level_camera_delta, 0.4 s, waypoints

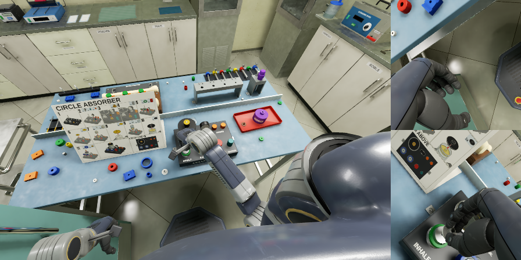R -48 624 323, -1 100 0, -54 0 84, 5, tips 15 35 124, 23 54 125, 6 56 125, -10 41 59, -21 41 54. L -279 645 -30, 15 88 -44, 28 -47 -84, 40, tips 15 -19 124, 21 -74 125, 4 -74 126, -12 -75 122, -27 -77 109. Base. Head -18 56. Camera 738, 0 83 55, 100 0 0

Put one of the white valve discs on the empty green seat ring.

R501501501500500500495t501505498i499497499m500498499r500500500l501500500 L500500500501500500501t500501500i500501500m500500500r500500500l500500500 B500500500
